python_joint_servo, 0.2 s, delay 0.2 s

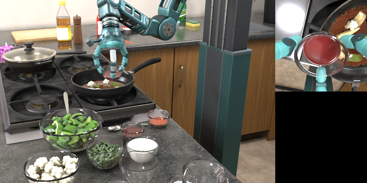R joints -4 19 104 37 -102 128, 485 91 148, 0 0 -100, -33 -95 0, 65, tips 0 -41 152, 35 20 152, -36 21 152. Torso joints 845. Base. Camera 1029 1269 582, -45 -81 -37, -88 48 1
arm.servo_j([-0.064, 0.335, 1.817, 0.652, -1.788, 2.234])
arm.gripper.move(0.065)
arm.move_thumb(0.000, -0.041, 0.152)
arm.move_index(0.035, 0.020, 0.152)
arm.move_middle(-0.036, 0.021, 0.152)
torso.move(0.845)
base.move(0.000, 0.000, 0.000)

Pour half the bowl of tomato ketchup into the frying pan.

arm.servo_j([-0.286, 0.388, 1.688, 0.659, -1.737, 2.169])
arm.gripper.move(0.050)
arm.move_thumb(0.000, -0.027, 0.149)
arm.move_index(0.017, 0.010, 0.147)
arm.move_middle(-0.019, 0.011, 0.147)
